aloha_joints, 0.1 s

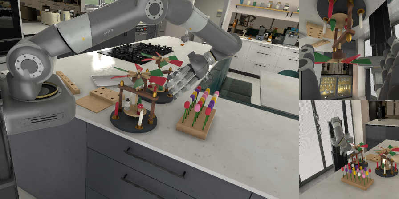R joints 18 54 10 58 -42 140 63, 598 -45 246, -57 43 -70, -60 -80 0, 152, tips 0 -92 177, 30 91 178, 0 90 178, -30 91 178. Torso joints 880. Base. Camera -23 -698 569, 56 71 -43, 82 -56 14
[0.312, 0.948, 0.166, 1.015, -0.734, 2.450, 1.098, 1.00, 0.000, -0.092, 0.177, 0.030, 0.091, 0.178, 0.000, 0.090, 0.178, -0.030, 0.091, 0.178, 0.880, 0.000, 0.000, 0.000]

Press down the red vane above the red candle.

[0.312, 0.944, 0.167, 1.012, -0.744, 2.464, 1.090, 0.98, 0.000, -0.085, 0.176, 0.030, 0.082, 0.178, 0.000, 0.082, 0.178, -0.030, 0.082, 0.178, 0.880, 0.000, 0.000, 0.000]
